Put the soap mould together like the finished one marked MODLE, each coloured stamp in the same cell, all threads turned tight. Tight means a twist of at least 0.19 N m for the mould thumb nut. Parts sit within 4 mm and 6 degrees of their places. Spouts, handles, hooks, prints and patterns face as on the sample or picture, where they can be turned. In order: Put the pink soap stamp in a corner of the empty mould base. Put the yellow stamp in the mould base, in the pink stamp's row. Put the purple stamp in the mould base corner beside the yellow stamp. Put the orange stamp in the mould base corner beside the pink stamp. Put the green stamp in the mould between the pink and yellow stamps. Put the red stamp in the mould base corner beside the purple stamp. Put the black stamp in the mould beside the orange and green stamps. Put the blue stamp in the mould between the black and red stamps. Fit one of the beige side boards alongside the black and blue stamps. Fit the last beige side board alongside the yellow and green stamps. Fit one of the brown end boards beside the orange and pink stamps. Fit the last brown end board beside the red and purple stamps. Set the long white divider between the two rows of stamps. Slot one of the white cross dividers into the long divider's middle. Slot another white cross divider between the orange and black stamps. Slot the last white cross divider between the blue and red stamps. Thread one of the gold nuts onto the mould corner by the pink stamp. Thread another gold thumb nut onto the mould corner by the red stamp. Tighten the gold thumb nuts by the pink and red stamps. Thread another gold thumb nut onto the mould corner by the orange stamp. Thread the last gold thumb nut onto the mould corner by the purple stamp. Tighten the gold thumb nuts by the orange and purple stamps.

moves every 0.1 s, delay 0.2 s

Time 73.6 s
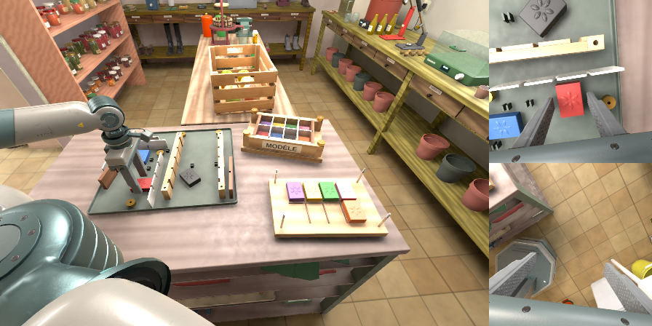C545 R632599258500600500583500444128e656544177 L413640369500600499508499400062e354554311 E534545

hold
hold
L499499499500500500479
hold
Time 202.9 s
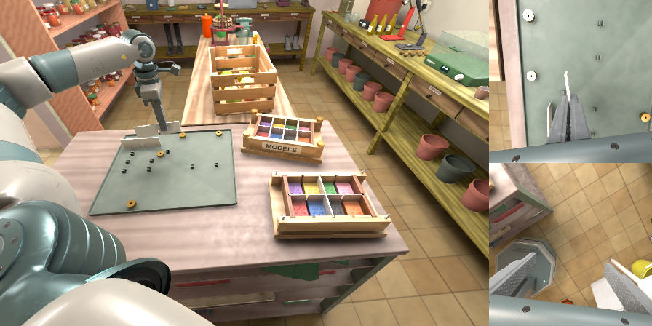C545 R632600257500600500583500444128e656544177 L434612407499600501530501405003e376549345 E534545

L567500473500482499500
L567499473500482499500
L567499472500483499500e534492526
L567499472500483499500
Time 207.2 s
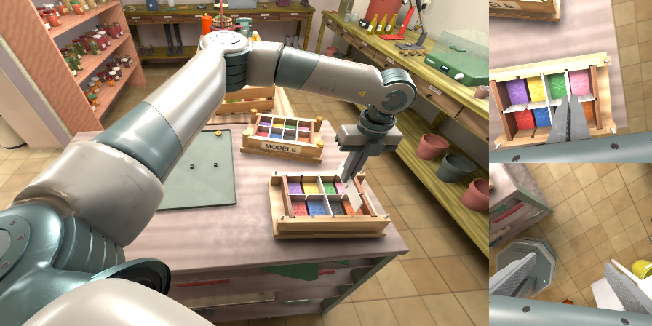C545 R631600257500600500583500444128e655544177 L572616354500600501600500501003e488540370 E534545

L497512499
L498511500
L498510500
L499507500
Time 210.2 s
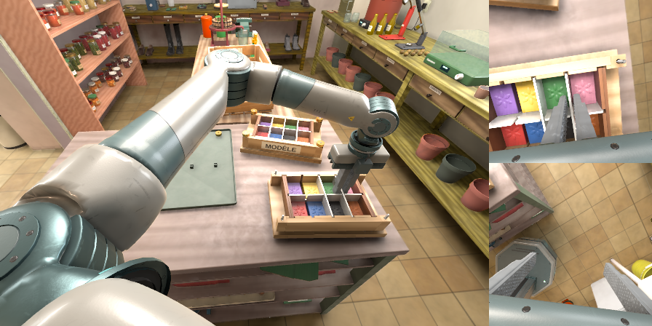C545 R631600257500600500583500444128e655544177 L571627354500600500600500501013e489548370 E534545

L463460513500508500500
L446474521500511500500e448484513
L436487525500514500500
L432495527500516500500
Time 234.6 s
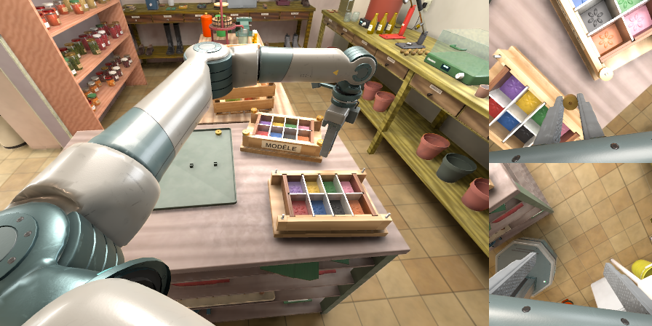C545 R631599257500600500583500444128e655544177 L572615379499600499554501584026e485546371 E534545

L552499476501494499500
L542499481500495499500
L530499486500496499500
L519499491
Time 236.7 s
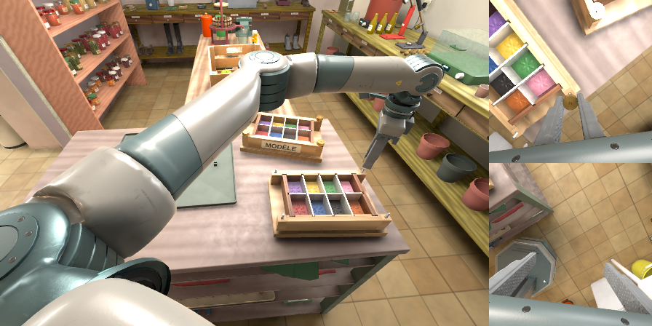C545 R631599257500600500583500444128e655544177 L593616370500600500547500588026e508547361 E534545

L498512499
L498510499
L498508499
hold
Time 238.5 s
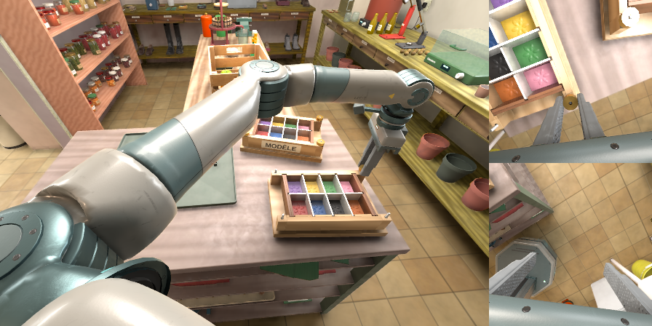C545 R631599257500600500583500444128e655544177 L592624369500600500525500597026e507551361 E534545

L498500500500566499500
L498500500500568500500
L499500500500569500500
L499500500500569500500
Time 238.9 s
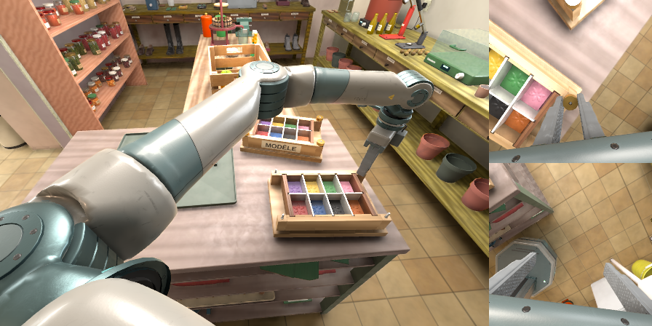C545 R631599257500600500583500444128e655544177 L592624370500600500581500558026e507552361 E534545

L499500500500569500500
L499500500500569500500
L499500500500569500500
L499500500500569500500
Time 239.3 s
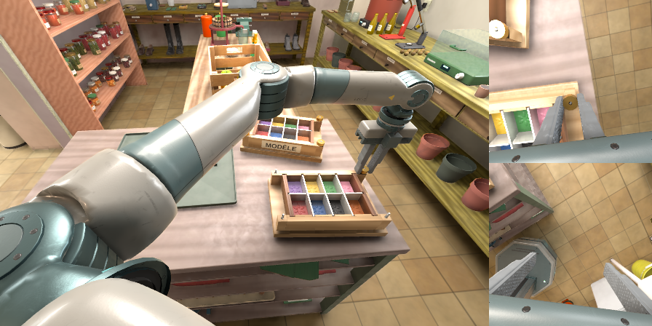C545 R631599257500600500583500444128e655544177 L593624370500600500599500483026e508552361 E534545

L499500500500569500500
L499500500500569500500
L499500500500569500500
L499500500500569500500
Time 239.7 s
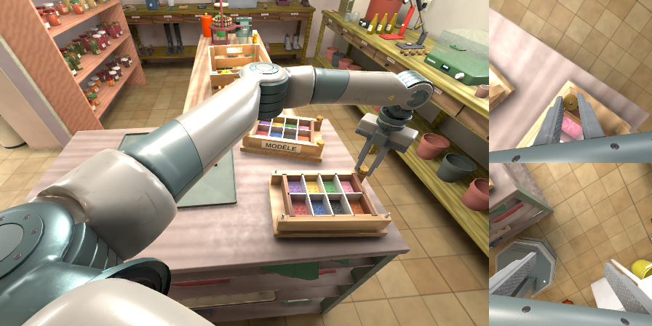C545 R631599257500600500583500444128e655544177 L593624370500600500558500419026e508552361 E534545

L499500499500569500500
L499500499500569500500
L499500499500570500500
L499500499500570500500
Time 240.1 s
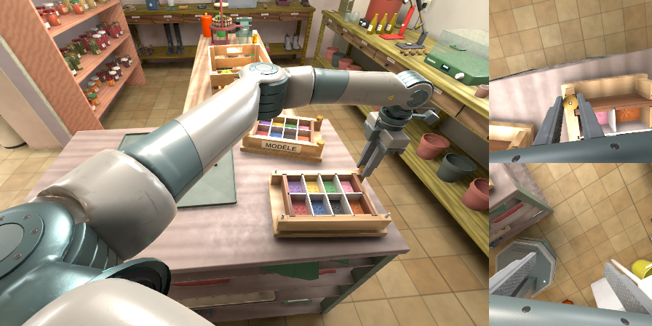C545 R631599257500600500583500444128e655544177 L593624369500600500474500403026e507552361 E534545

L499500499500569500500
L499500499500569500500
L499500499500569500500
L498500499500569500500
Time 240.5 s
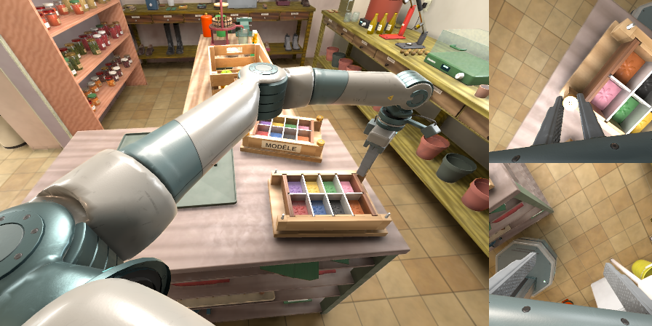C545 R631599257500600500583500444128e655544177 L593624369500600500418500442026e507553361 E534545

L498500499500569500500
L498500499500569500500
L498500499500569500500
L498500499500569500500
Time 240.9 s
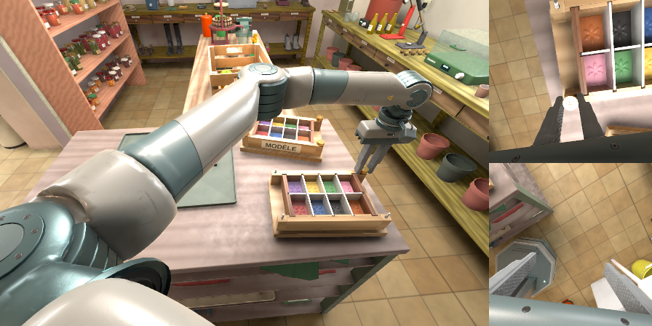C545 R631599257500600500583500444128e655544177 L592624369500600500404500527026e507553361 E534545

L498500499500569500500
L498500499500569500500
L498500499500566500500
L498500499500548500500
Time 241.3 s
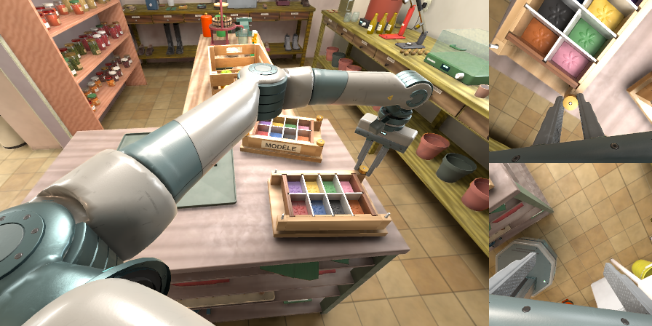C545 R631599257500600500583500444128e655544177 L592624370500600500442500582026e507553361 E534545

hold
hold
hold
hold
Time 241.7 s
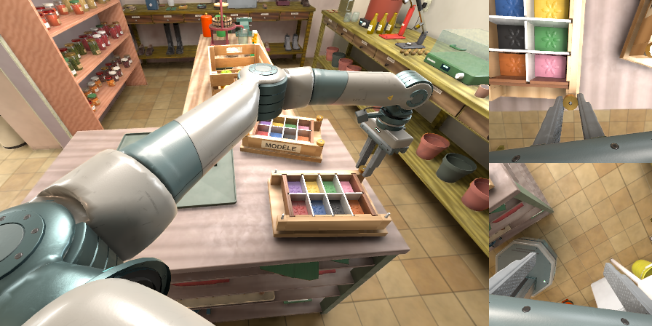C545 R631599257500600500583500444128e655544177 L592624369500600500481500598026e507553361 E534545

L498500499500500500500
hold
L498500500500500500510
L498500500500500500508
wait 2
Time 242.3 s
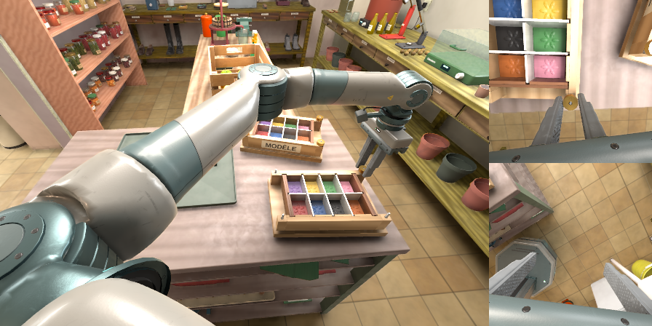C545 R631599257500600500583500444128e655544177 L592624369500600500481500598035e507553361 E534545

L499495499500499500500
L499489499
L495480501500497500500
L489471505500494500500
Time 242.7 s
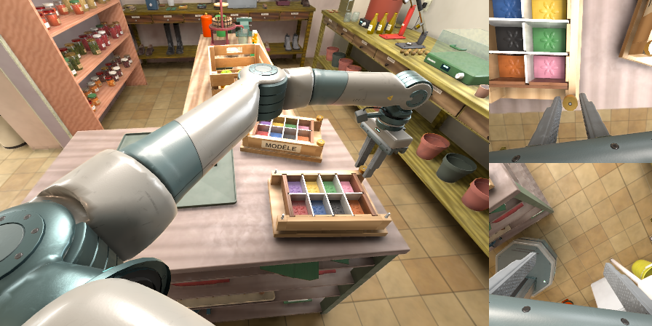C545 R631599257500600500583500444128e655544177 L592623369500600500481500598034e507553361 E534545

L478470512500489500500
L465476520500485500500
L454486526500481500500
L449493529500478500500
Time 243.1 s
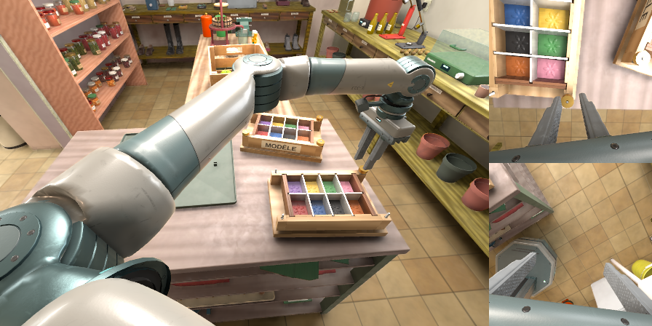C545 R631599257500600500583500444128e655544177 L585614374500600500469500595034e502548364 E534545

L447497530500476500508
L447499530500476500500
L447499530500476500500
L447499530500476500500
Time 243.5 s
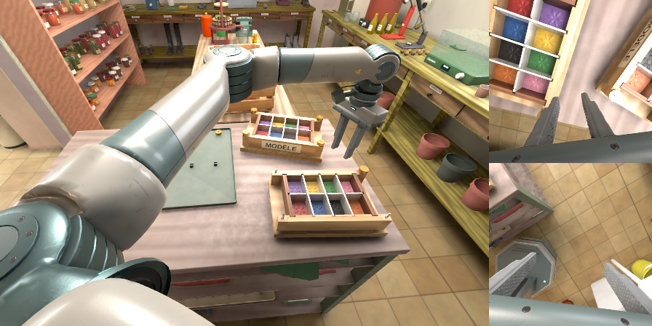C545 R631599257500600500583500444128e655544177 L571613382500600500448500585042e486547371 E534545

L448499530500476500500
L448499530500476500500
L448499530499476500500e457497506
L447500530499475500500e458497505
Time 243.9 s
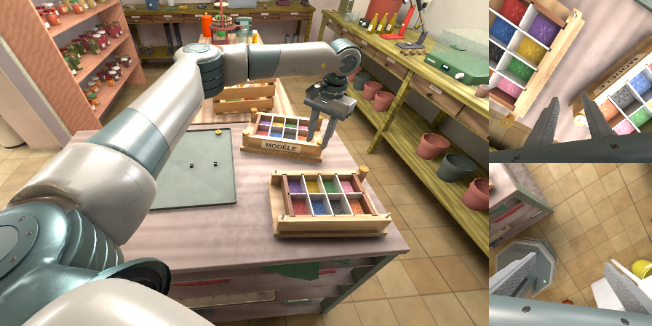C545 R631599257500600500583500444128e655544176 L554613392500600501426500568042e470547375 E534545

L447499530500475500500e461499504
L447499530500476501500e461501502
L447500530500476501500
L448499530500476500500
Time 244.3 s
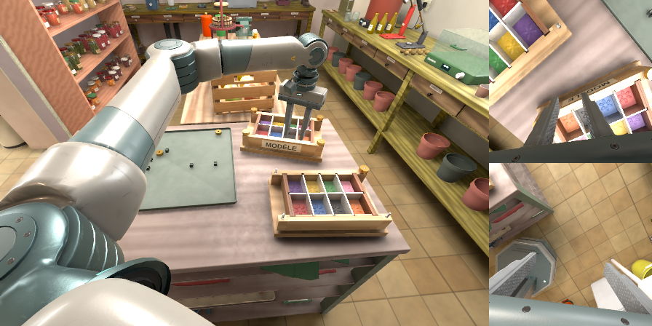C545 R631598257500600500583500444128e655544176 L535613404500600500409500541042e455546376 E534545

L448499530500476500500
L448499530500476500500
L448499530500476500500
L448499530500476500500
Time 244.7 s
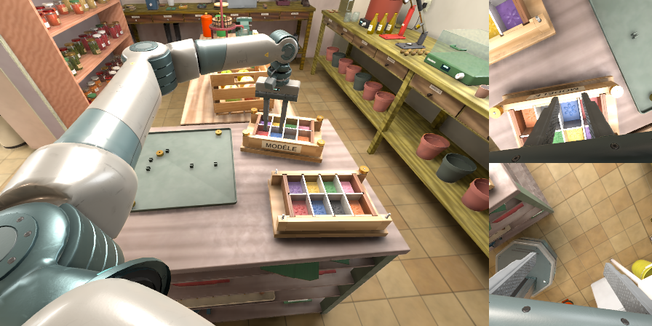C545 R631599257500600500583500444128e655544176 L520613412500600500402500518042e443547376 E534545

L448499529500476500500
L448499529500476500500
L448499529500476501500
L448499530501475501500
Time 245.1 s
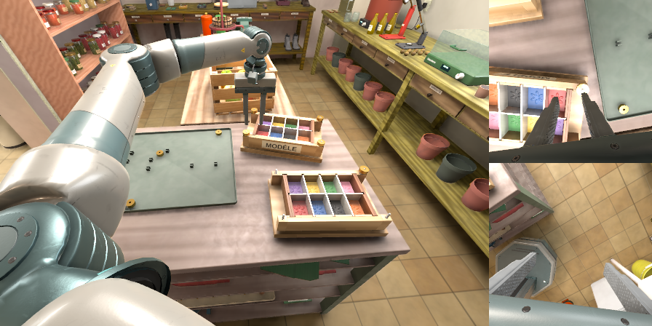C545 R631599257500600500583500444128e655544176 L503613422500600500400500491042e432548374 E534545

L448499530501475501500
L447499530501476500500e483499496
L448502529500477500500e488498497
L451507527500479500500e491500498
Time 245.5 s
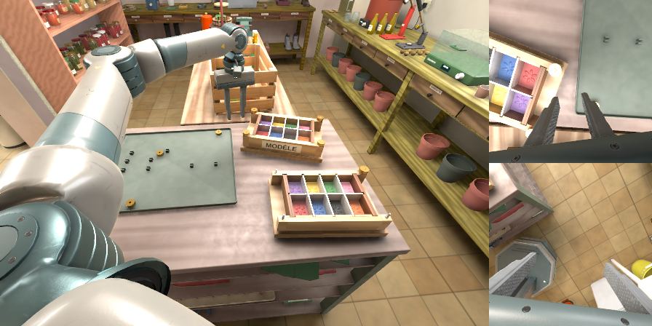C545 R631599257500600500583500444128e656544176 L486613432500600500407500463042e425548373 E534545

L461519522500482500500e495510499
L473536516501487500500e499517501
L484548509501491500500
L492549504
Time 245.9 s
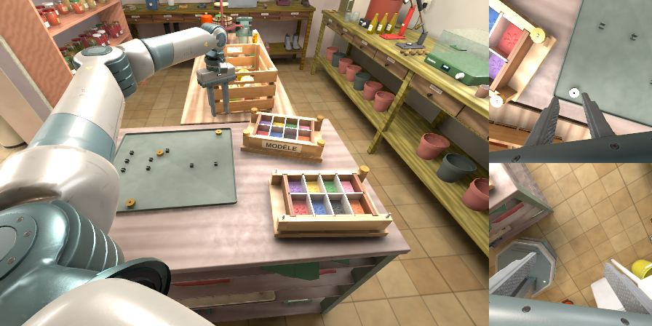C545 R631598257500600500583500444128e656544177 L473618441500600499417500444042e422550372 E534545

L497540500
L499528499
L500516499
L500507499
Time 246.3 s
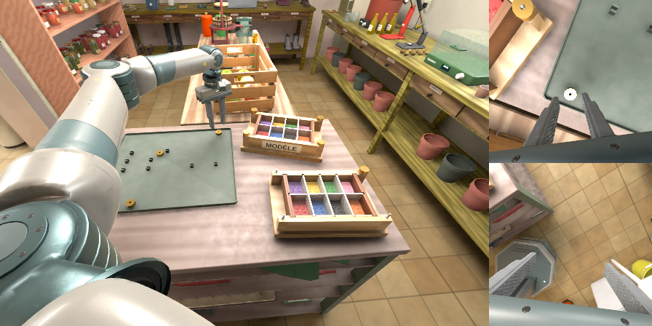C545 R631599257500600500583500444128e656544176 L471634442500600500420500440042e422556372 E534545

L500502499
hold
hold
hold
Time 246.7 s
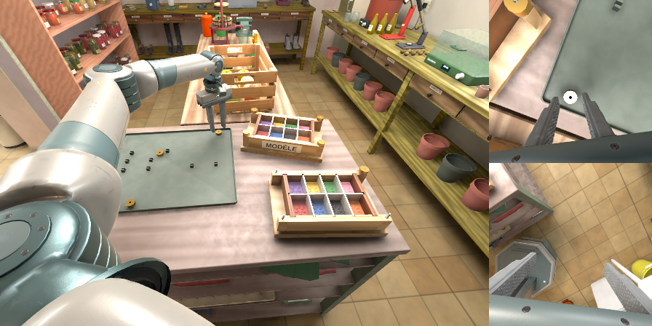C545 R631599257500600500583500444128e656544176 L471635442500600500420500441042e422557372 E534545

hold
hold
L501498498
hold
hold
L500499499
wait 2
L500503499
L499507499
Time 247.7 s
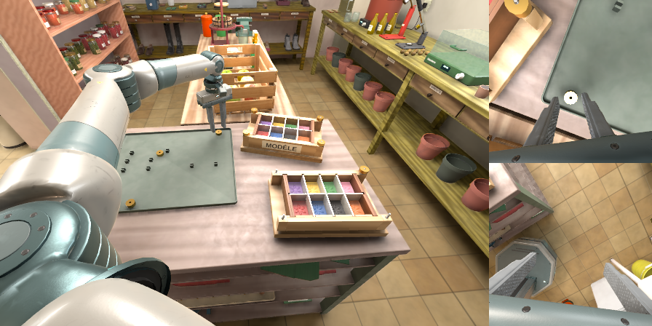C545 R631599257500600500583500444128e656544176 L471635442500600500420500441042e422557372 E534545

L499513499
L499516499
L500515499
L500511499
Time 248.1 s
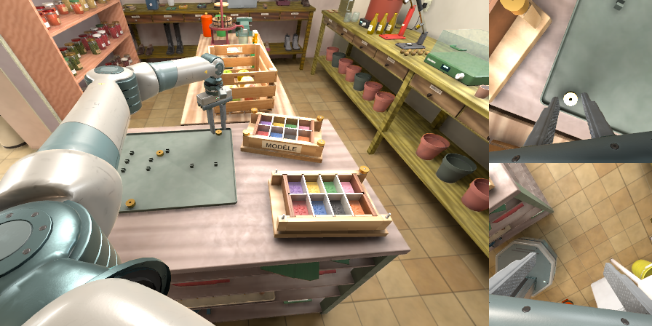C545 R631599257500600500583500444128e656544176 L471639442500600500420500441042e423559372 E534545

hold
hold
L500500499
L500499499500500500460
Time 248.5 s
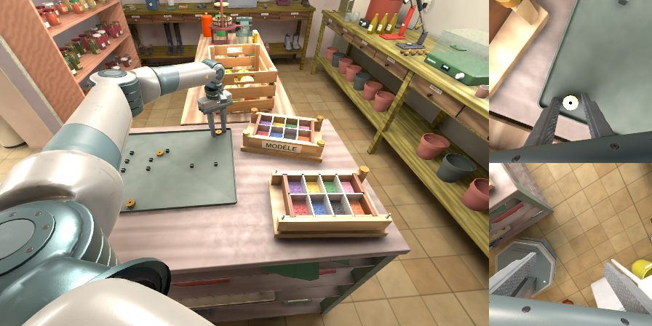C545 R631599257500600500583500444128e656544176 L471642442500600500420500441042e423560372 E534545

L500499499500500500460
L500499499500500500466
hold
hold
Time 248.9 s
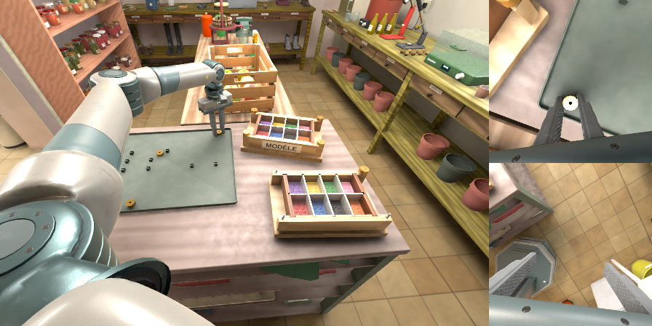C545 R631599257500600500583500444128e656544176 L471642442500600500420500441026e423560372 E534545

hold
L499493499
L499484499
L499468499
L500453497500499500500
L503444492500496500500
L506444484500493500500
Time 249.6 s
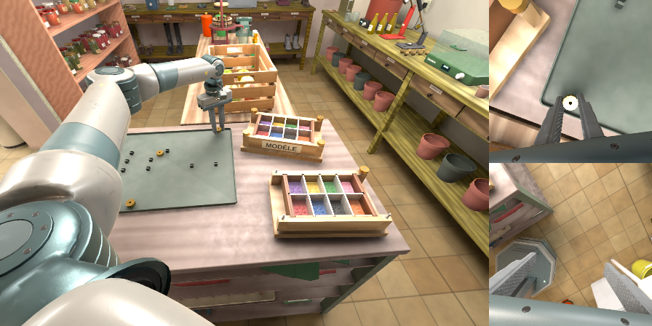C545 R631599257500600500583500444128e656544176 L471634441500600500420500440026e422557372 E534545

L510455476499488500500
L514468469499484500500
L517480462499480500500
L520487455500478500500e488493496
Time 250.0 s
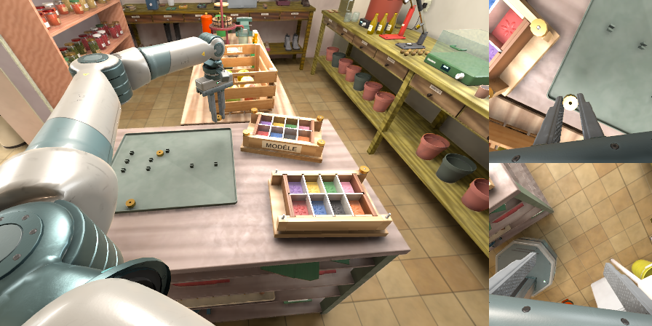C545 R631599257500600500583500444128e656544177 L474619435500600500427500432026e418550371 E534545

L523491449500476500500e489494496
L524495446499476500500e490497496
L525498446499475500500e495499498
L524499447499476499500e497500499
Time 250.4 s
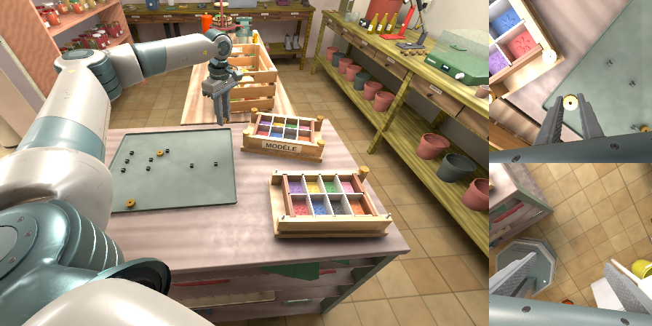C545 R631598257500600500583500444128e656544177 L481615420500600501447501415026e413548369 E534545

L523500449499475499500e498499499
L523499449499476499500
L523499449499475500500
L523499449499476500500
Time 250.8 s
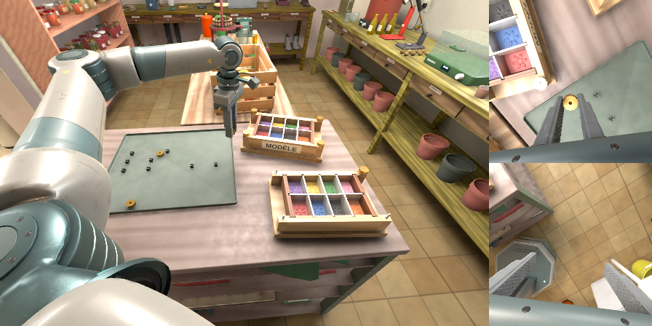C545 R631599257500600500583500444128e656544177 L489615404500600501473501404026e411548368 E534545

L523499450499475500500
L523499450499475500500
L523499450500475499500
L523500449500476500500
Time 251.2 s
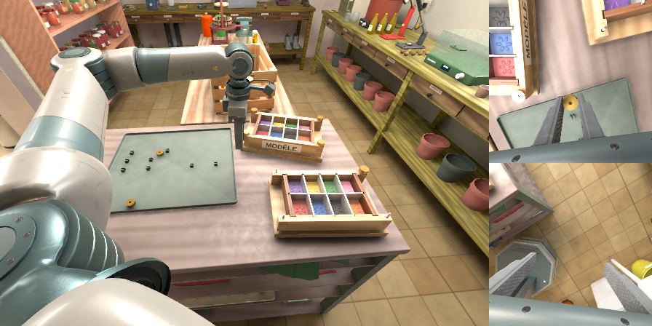C545 R631598257500600500583500444128e656544177 L498615385500600500504500400026e414548369 E534545

L522500450500476499500e519497506
L522499450499476500500e524496508
L522499450499475500500e526496508
L523498450499475500500e529496509
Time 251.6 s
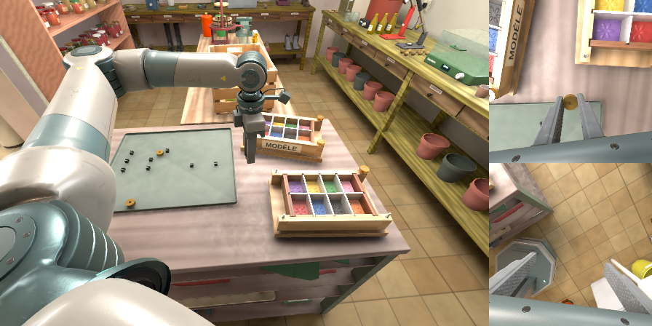C545 R631598257500600500583500444128e656544177 L506615369500600501531501405026e420547371 E534545

Re500501501 L522500450500475500500e533498509
L523499450500476499500e535499508
L523500450500476499500e539498507
L523499450499476499500
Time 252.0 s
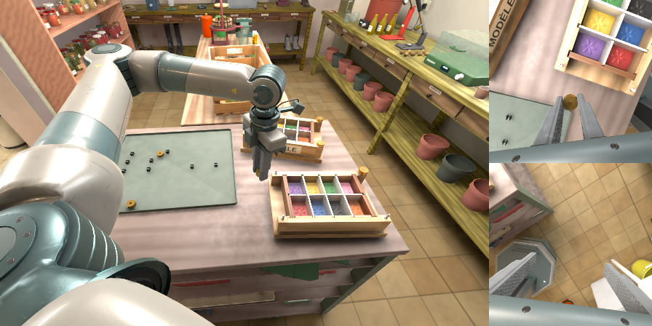C545 R631599257500600500583500444128e656544177 L513616355500600501553501415026e430547374 E534545

L522500451499476500500
L521499453499478500500
L518499459500480500500
L515499466500483500500
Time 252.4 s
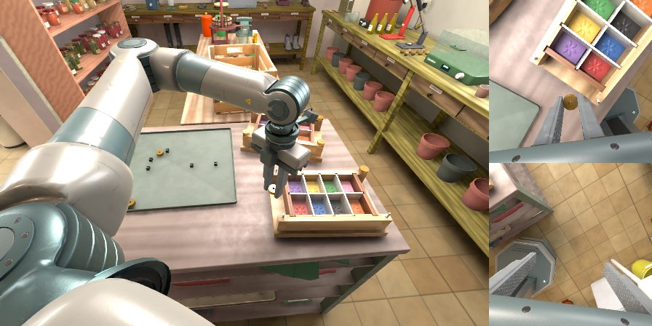C545 R631598257500600500583500444128e655543177 L520615339500600500574500433026e444545376 E534545

L510499475500487500500
L506499483499491500500
L503499491
L500499496500497499500
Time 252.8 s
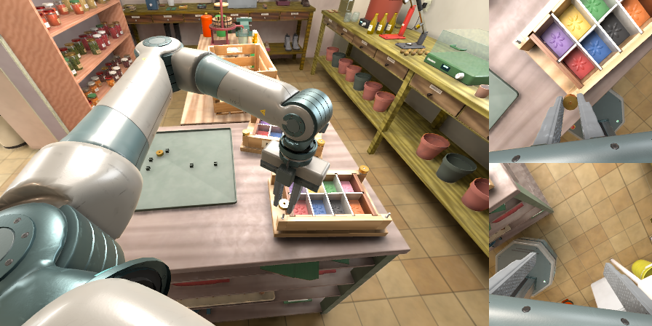C545 R631598257500600500583500444128e655543177 L525615329500600501584501446026e455544376 E534545

hold
hold
L499499500500500500500
hold
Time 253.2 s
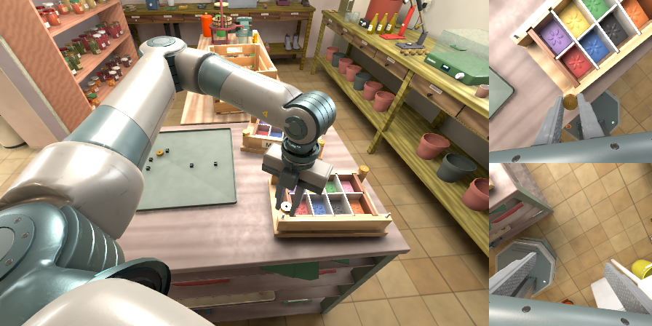C545 R631598257500600500583500444128e655543177 L525615328500600500586500448026e456544376 E534545

hold
L498505499
L498509498
L497512498
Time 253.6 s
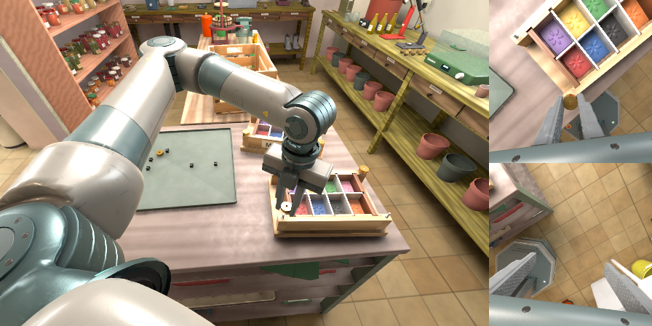C545 R631598257500600500583500444128e655543177 L525616328500600500585500448026e456545376 E534545

L498512499
L498511499e500504500
L499509500e500503500
hold
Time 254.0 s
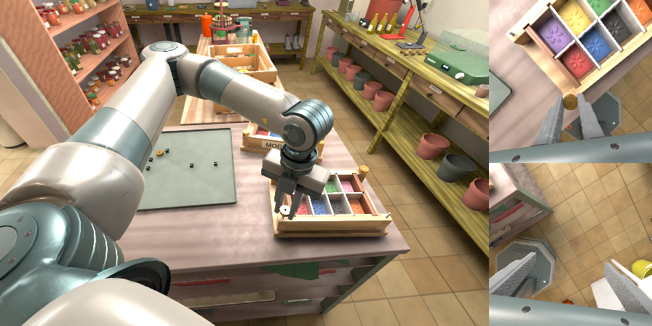C545 R631598257500600500583500444128e655543177 L525620328500600500585500448026e456547376 E534545

hold
hold
hold
hold
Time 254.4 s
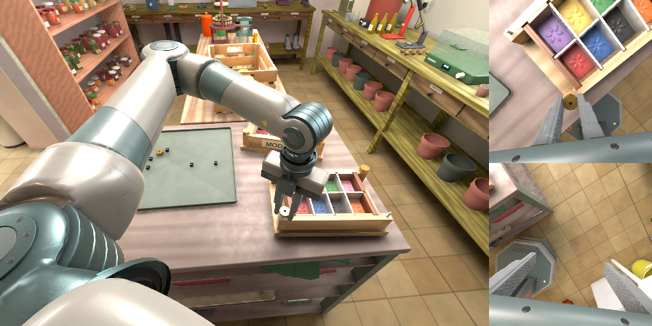C545 R631597257500600500583500444128e655543177 L525620328500600500585500448026e456547376 E534545

R497499505500499500496 L500499499500478499506
R495500512500498500500 L500499499500456499500
R490502527500497500500 L500499499500437499500e500501500
R486503540500496500496 L500499500500431500500
R481504552500495500500 L499499500500429500500
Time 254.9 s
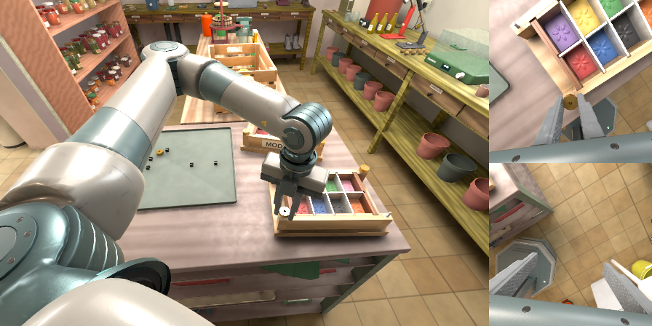C545 R630598261500600500583500445124e656543181 L525620328500600500598500483026e456547377 E534545

R478504559500495500496 L499500500500433500500e501499500
R477505563500494500500 L499502500500451499500
R477505564501494500496 L499505499
R477505565501494500500e494496570 L499507499
